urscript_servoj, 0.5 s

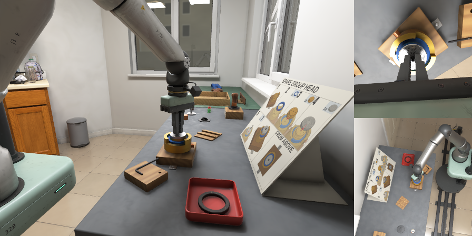R joints -11 34 41 100 -26 56 99, 426 343 100, 0 0 -100, -60 -80 0, 8. Torso joints 449. Base. Camera 541 -276 326, -18 94 -28, 98 19 0
servoj([-0.1954, 0.5915, 0.7145, 1.7534, -0.4542, 0.9691, 1.7330])
rq_move(236)
set_torso([0.449])
set_base([0.000, 0.000, 0.0000])

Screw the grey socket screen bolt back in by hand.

servoj([-0.3235, 0.5417, 0.5326, 1.7569, -0.3313, 0.9339, 2.4243])
rq_move(201)
set_base([0.000, 0.000, 0.0001])
